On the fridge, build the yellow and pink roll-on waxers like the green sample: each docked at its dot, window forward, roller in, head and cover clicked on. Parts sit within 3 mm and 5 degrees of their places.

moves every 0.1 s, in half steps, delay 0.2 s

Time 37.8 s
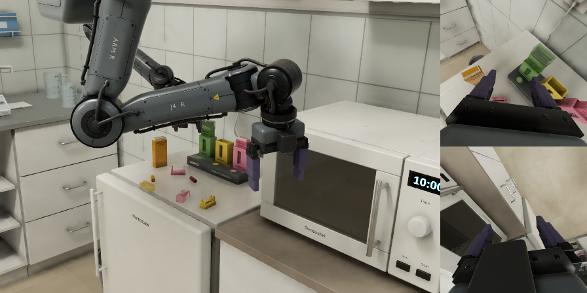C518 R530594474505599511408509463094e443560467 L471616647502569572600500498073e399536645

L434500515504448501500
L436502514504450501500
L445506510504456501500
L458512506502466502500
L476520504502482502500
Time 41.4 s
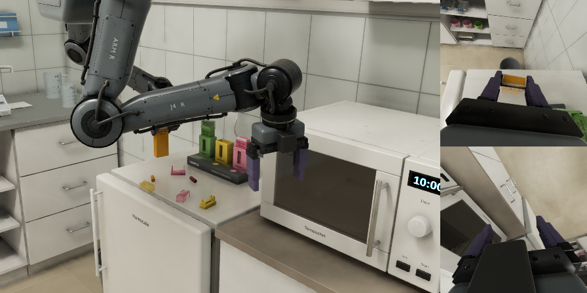C518 R530594474505599511408509463094e443560467 L450616654461566564586500552050e390544636

L581444497502552500500
L580448495500554500500
L582452493498556500500
L584452492500556500500
L582450493500554500500
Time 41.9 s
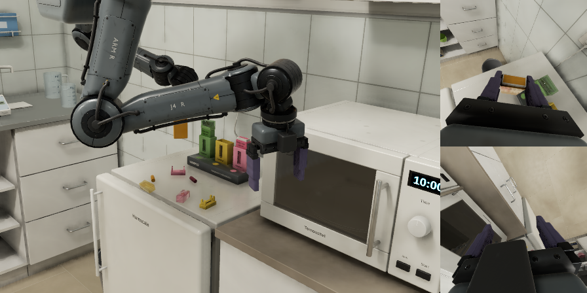C518 R530594474505599511408509463094e443560467 L471600652496566575600500505050e395534647

L582450491500554500500
L581450489500554500500
L583450488500554500500
L581454487498554500500
L577468485498552498500e520446531
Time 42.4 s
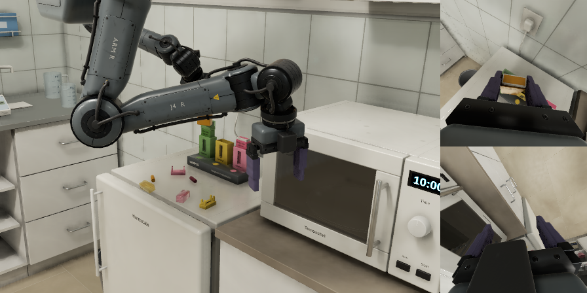C518 R530594474505599511408509463094e443560467 L494587649534566567589500455050e402523655

L561516488498542498500e529452525
L544560494500530500500e537474511
L522574496500516500500
L506566499
L498550500
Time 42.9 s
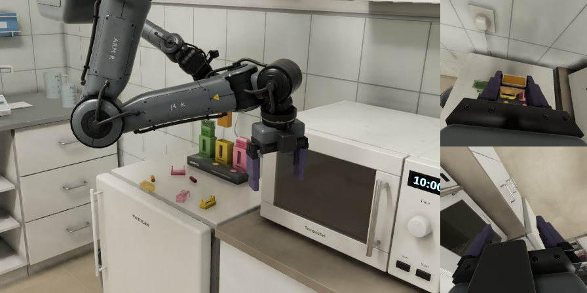C518 R530594474505599511408509463094e443560467 L509593646554567551569500427050e410515659

L498534500
L500518500
hold
hold
hold
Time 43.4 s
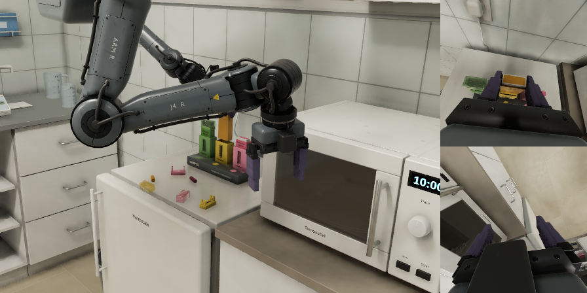C518 R530594474505599511408509463094e443560467 L508601646554567551569499427050e413517658

hold
L498504500502500500500
L498510500
L498516498502502500500
L500522498
L502544500
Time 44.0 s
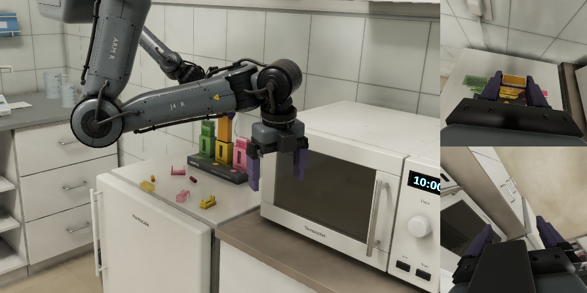C518 R530594474505599511408509463094e443560467 L508604646555566552568500427050e414517658

L500564500
L498574498
L498570500
L500546500
L500522500
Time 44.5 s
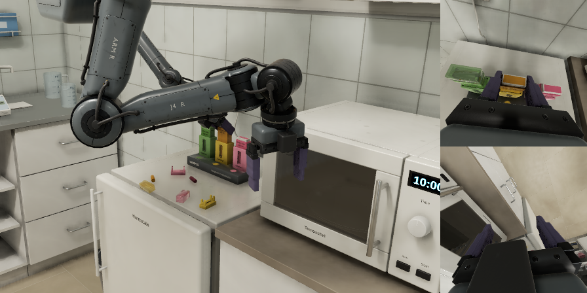C518 R530594474505599511408509463094e443560467 L508620646555566552568500427050e420524652

L500508500
hold
hold
L498504500500500500510
L498504500500500500507
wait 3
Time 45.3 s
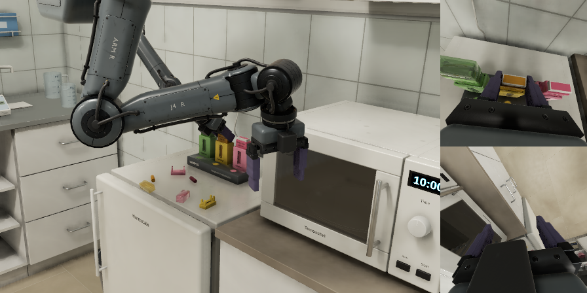C518 R530594474505599511408509463094e443560467 L508623646555566552568500427050e421526651

hold
hold
hold
L490478492
L483456483
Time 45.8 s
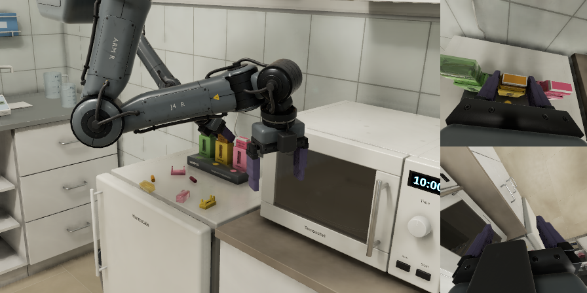C518 R530594474505599511408509463094e443560467 L508623646555566552568500427057e421526651

L480434479
L480422479
L485430487
L493450493
L499472496
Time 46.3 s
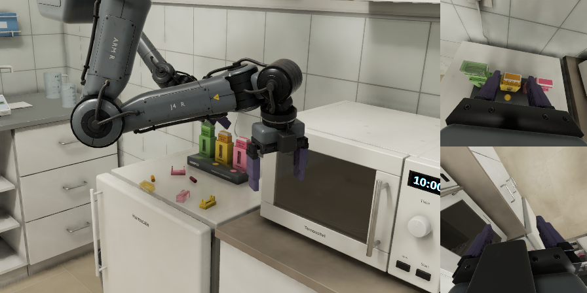C518 R530594474505599511408509463094e443560467 L503606641555566552568500427057e415518657

hold
hold
hold
B496499496
B486495485
B473490469
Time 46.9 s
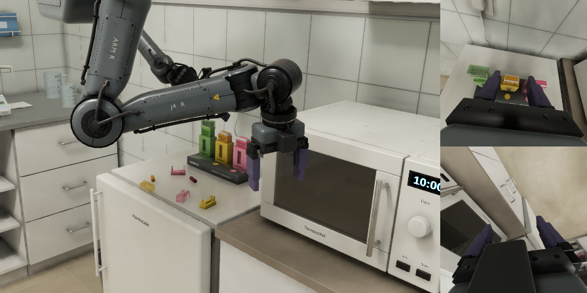C518 R530594474505599511408509463094e442560467 L503603641555566552568500427057e414516658

B460486455
B451484446
B446483442
B447483442
B453484448
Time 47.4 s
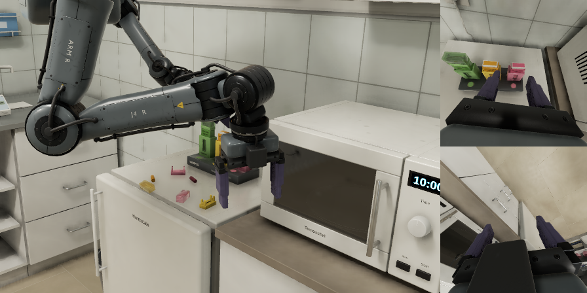C518 R507594444506599510403509477094e416560448 L506603613562566543556500417057e421516641

B464488459
B478491473
B492496489
hold
hold
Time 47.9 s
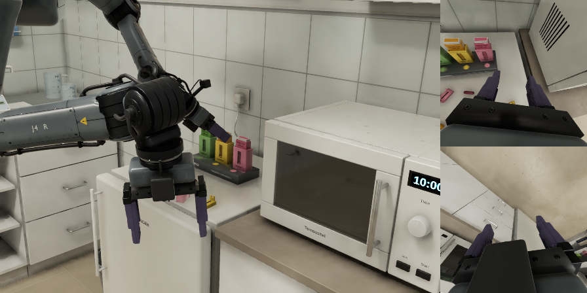C518 R479594416508599510401509493094e394560436 L504603583568566533543500410057e424516627

hold
hold
hold
hold
L482512512500488500500
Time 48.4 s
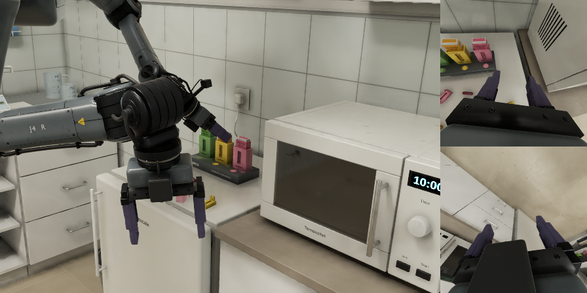C518 R480594416508599509401509492094e394560436 L504603584568566533543500410057e425516627

L460524526500474500496
L440536538500460500500
L429542546500452500493
L422548549500448500500
L420548550500446502500
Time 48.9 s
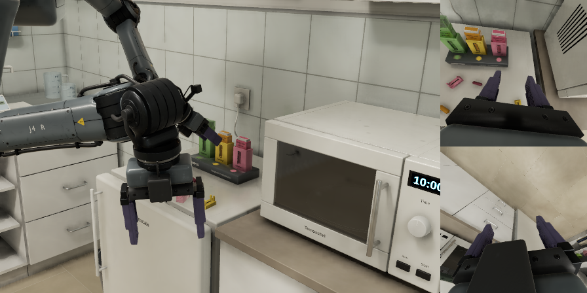C518 R480594416508599509401509492094e394560436 L492610592556566550566500425050e423521625

L418548550500446502500
L418548548500446500495
L419548546500446500500
L417550546500446500497
L417548544500446500500
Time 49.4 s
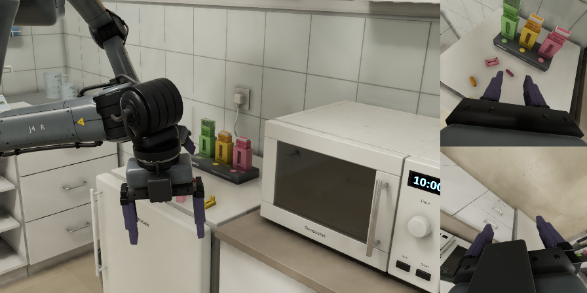C518 R480594416508599509401509492094e394560436 L470623606524566571595500468045e410534620

L419546544500448500500
L422546541500450500500
L429544536500454500500
L453542521500470500500
L480538510500486500497
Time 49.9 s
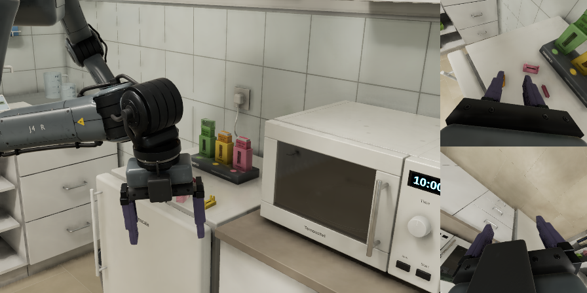C518 R480594416508599509401509492094e394560436 L449637618488567574599500516042e395546611

L494526503
L500512500
hold
L502502500
hold
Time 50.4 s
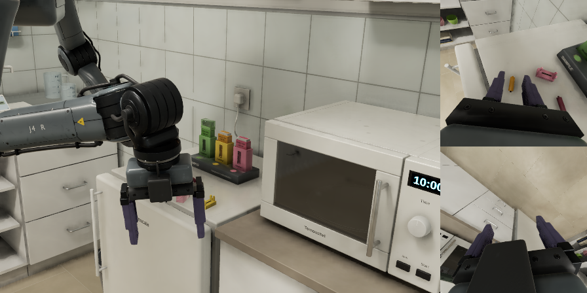C518 R480594416508599509401509492094e394560436 L446643619483567573597500522039e394549606

L500500500
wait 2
L498518509500500500489
L497538517500500500481
L496540511
L500532502
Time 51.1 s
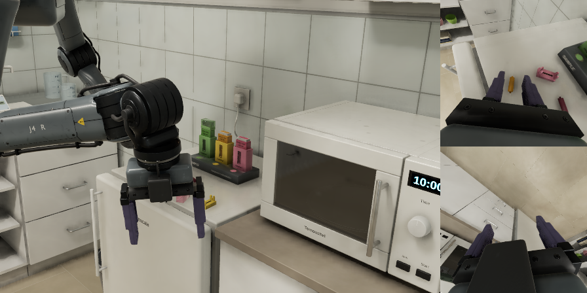C518 R480594416508599509401509492094e394560436 L445647621483567573597500522039e393551603

L502518500
hold
hold
L500500500498500500481
L500500500
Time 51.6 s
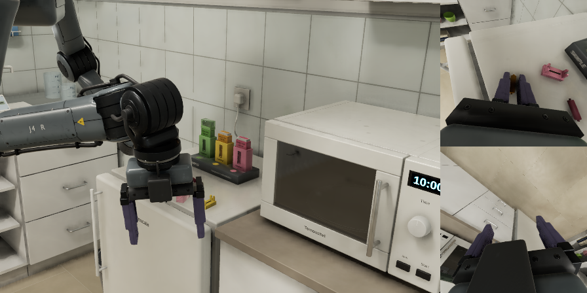C518 R480594416508599509401509492094e394560436 L446651621483567573598500522020e394553600

hold
hold
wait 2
L502478500500502500500
L507458495500506500500
L530456476502518500500
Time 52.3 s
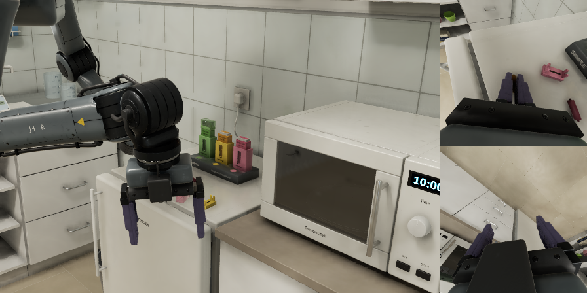C518 R480594416508599509401509492094e394560436 L446650621484567572598500521012e393552602

L554464451500532500500
L567474436500542500500
L569480434500546500500
L570482432500546500500e560486505
L572482427500546500500e559488499
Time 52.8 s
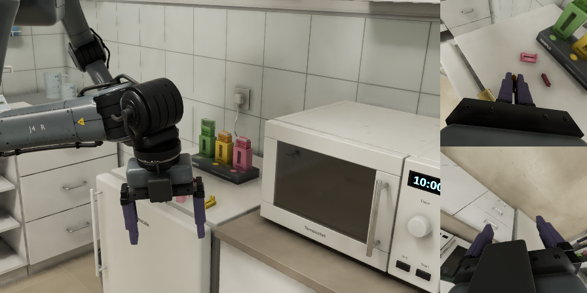C518 R480594416508599509401509492094e394560436 L459640608507567574600500490012e404546609

L571484425500548500500e558486497
L572482429500548500500
L567484434500544500500
L559488438498538500500
L539506458498526500500
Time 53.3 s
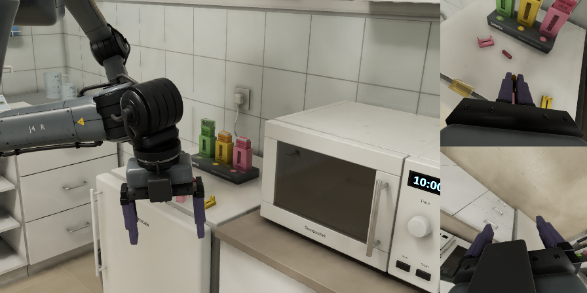C518 R480594416508599509401509492094e394560436 L478635588538567564586500449012e420542608

L519522480500514500500
L505522493
L502512498
hold
L500502500
